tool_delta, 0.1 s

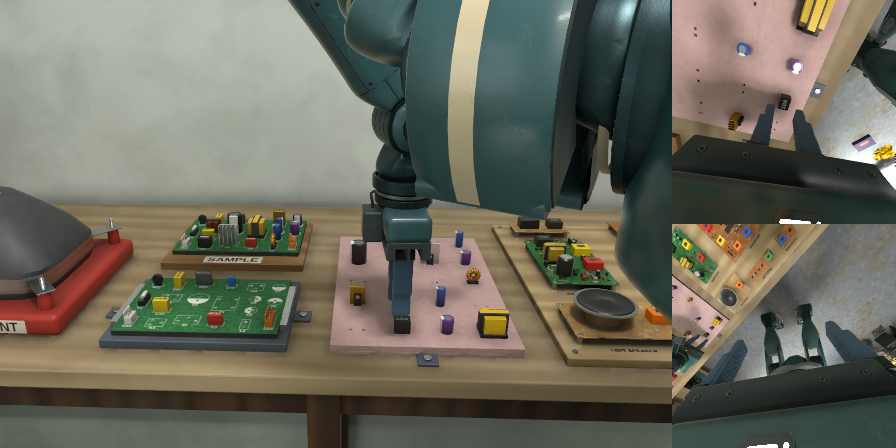R 474 0 446, 0 100 0, 83 0 -55, 110. L 73 326 597, 0 100 0, 2 0 -100, 27. Base. Camera 372, 0 36 93, 100 0 0

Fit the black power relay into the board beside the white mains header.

R500500500 L506499509501501508500 B500500500
